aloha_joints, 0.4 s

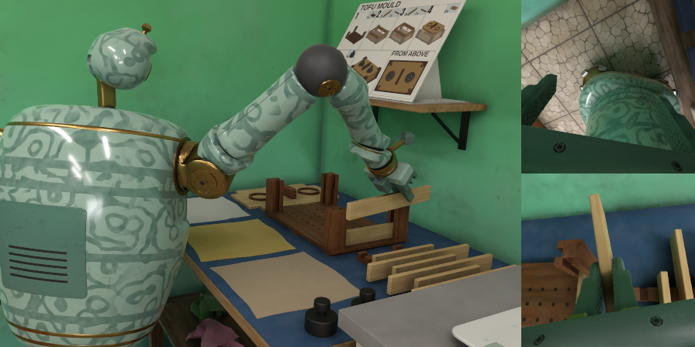R joints 36 138 -56 119 -125 21 76, 393 -653 973, 56 -46 -69, -64 -77 -1, 11. L joints 1 5 -20 128 60 -148 80, 325 165 637, 0 0 -100, 0 -100 0, 110. Torso joints 194. Base. Camera -852 -573 1307, 95 22 -23, 23 -97 2
[0.019, 0.092, -0.341, 2.231, 1.052, -2.584, 1.405, 1.00, 0.630, 2.410, -0.972, 2.071, -2.186, 0.373, 1.322, 0.10, 0.194, 0.000, 0.000, 0.000]

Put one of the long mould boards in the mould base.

[0.019, 0.090, -0.339, 2.233, 1.054, -2.588, 1.405, 1.00, 0.481, 2.453, -0.900, 2.050, -1.992, 0.067, 1.196, 0.00, 0.193, 0.000, 0.000, 0.000]
